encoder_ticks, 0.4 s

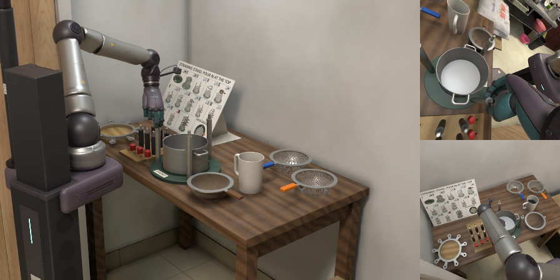R joints -54 44 -58 90 20 80 125, 498 75 174, 17 19 -97, -64 -73 -25, 11, tips 9 34 123, 24 59 124, 6 60 125, -10 43 56, -22 42 51. Torso joints 608. Base. Camera -1104 -1334 937, 75 55 -36, 59 -81 1
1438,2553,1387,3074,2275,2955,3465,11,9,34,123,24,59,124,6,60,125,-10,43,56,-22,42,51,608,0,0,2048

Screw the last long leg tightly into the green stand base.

1440,2552,1387,3074,2277,2953,3462,22,9,27,124,25,65,125,6,68,126,-10,42,57,-22,41,52,608,0,0,2048
